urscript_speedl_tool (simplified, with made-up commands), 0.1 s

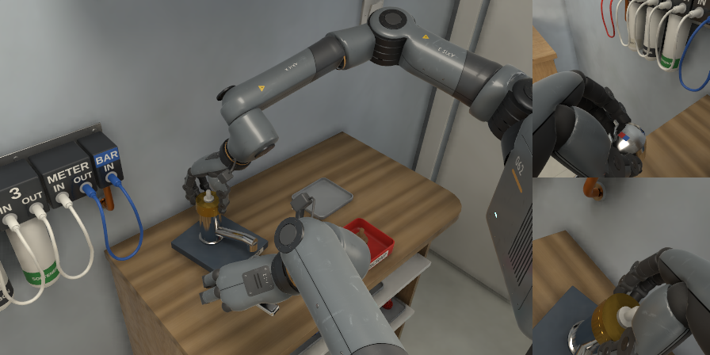R -109 667 777, 0 100 -2, -85 1 53, 53, tips 16 13 124, 27 81 125, 6 84 125, -15 72 121. L -44 606 507, -22 81 54, 92 -1 38, 32, tips 17 -22 123, 26 -71 125, 6 -69 124, -14 -43 57. Base. Camera 796, 1 61 79, 100 -2 0

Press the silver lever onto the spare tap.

right: speedl(in_tool([0.001, -0.005, -0.012, 0.00, 0.00, 0.00]), a=5)
right: rq_move(96)
right: set_thumb([0.005, -0.044, -0.005])
right: set_index([0.005, 0.040, 0.000])
right: set_middle([0.000, 0.030, 0.000])
right: set_ring([-0.005, 0.050, 0.000])
left: speedl(in_tool([0.000, 0.000, 0.000, 0.00, 0.00, 0.00]), a=5)
left: rq_move(210)
left: set_thumb([0.000, 0.000, 0.000])
left: set_index([0.000, 0.000, 0.000])
left: set_middle([0.000, 0.000, 0.000])
left: set_ring([0.000, 0.000, 0.000])
set_base([0.000, 0.000, 0.00])
